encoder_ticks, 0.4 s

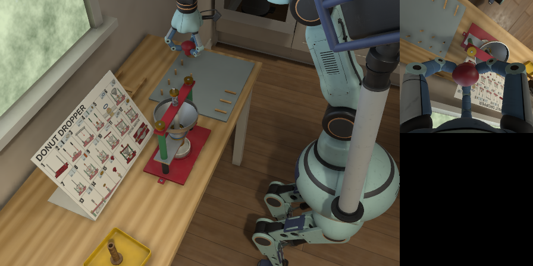R joints 4 12 78 1 80 -93, 485 -30 368, 1 0 -100, 1 100 0, 37, tips 0 -28 132, 22 13 130, -22 13 130. Torso joints 229. Base. Camera 86 862 1120, 24 -60 -77, -93 -37 0
2091,2181,2933,2056,2963,988,37,0,-28,132,22,13,130,-22,13,130,229,0,0,2048

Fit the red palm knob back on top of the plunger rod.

1957,2182,2930,2036,2968,1122,22,0,-4,115,-8,-5,105,8,-4,106,229,0,0,2048
